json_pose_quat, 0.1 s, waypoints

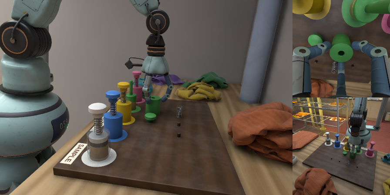R 414 -22 82, 0 1 -100, 50 87 0, 53, tips 0 -34 147, 30 17 147, -30 17 146. Base. Camera 368 -687 297, 3 95 -31, 100 -2 4
{"arm": {"position": [0.414, -0.022, 0.082], "rotation": [0.001, -0.257, -0.966, -0.003], "gripper": 0.053, "thumb": [0.000, -0.034, 0.147], "index": [0.030, 0.017, 0.147], "middle": [-0.030, 0.017, 0.146]}, "base": [0.000, 0.000, 0.000]}

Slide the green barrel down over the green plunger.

{"arm": {"position": [0.414, -0.022, 0.080], "rotation": [0.000, -0.257, -0.966, -0.004], "gripper": 0.048, "thumb": [0.000, -0.031, 0.147], "index": [0.027, 0.015, 0.147], "middle": [-0.028, 0.016, 0.146]}}
